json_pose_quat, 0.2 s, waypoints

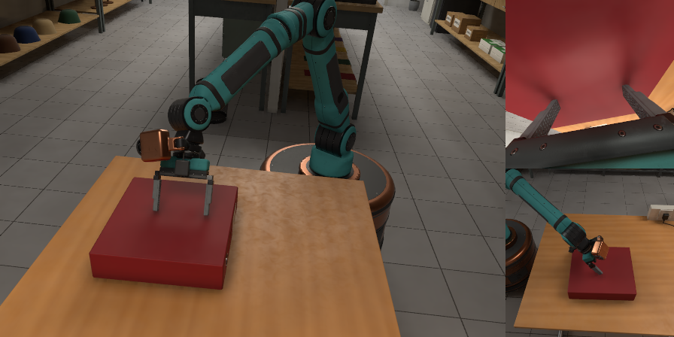R 869 -445 87, 52 1 -85, -3 100 0, 110. Camera 1724 -234 709, -87 -5 -50, -9 99 6
{"arm": {"position": [0.869, -0.445, 0.087], "rotation": [0.270, -0.014, 0.963, 0.004], "gripper": 0.110}}

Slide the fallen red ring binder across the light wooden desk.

{"arm": {"position": [0.808, -0.428, 0.078], "rotation": [0.257, -0.026, 0.966, 0.007]}}
